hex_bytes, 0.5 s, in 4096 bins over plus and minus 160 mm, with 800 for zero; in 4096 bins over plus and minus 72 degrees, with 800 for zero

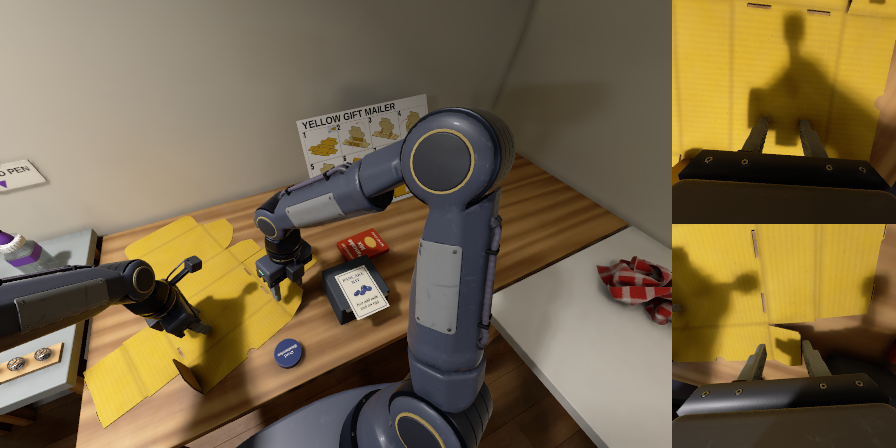R -111 582 346, -6 100 -6, 70 8 71, 51. L -307 617 283, 16 97 16, 71 0 -71, 44. Base. Camera 634, 0 73 68, 100 0 0

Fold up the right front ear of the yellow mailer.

7DB5F475F84A7FF8028AA80080080080080080098F800800800
